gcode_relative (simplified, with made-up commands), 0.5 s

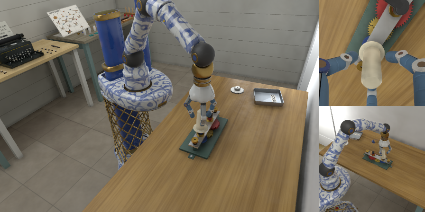R 562 -24 975, -1 0 -100, 93 37 0, 52, tips 0 -34 147, 29 17 147, -29 17 147. Base. Camera 1027 -524 1504, -68 46 -57, 60 79 -8

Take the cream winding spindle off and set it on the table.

G91 G1 X-0.4 Y-0.4 Z-23.9 A0.0 B0.0 C0.0 S25.3
M100 (thumb) 0.0 12.8 -1.8
M100 (index) -12.0 -7.4 -2.5
M100 (middle) 12.0 -7.4 -2.5
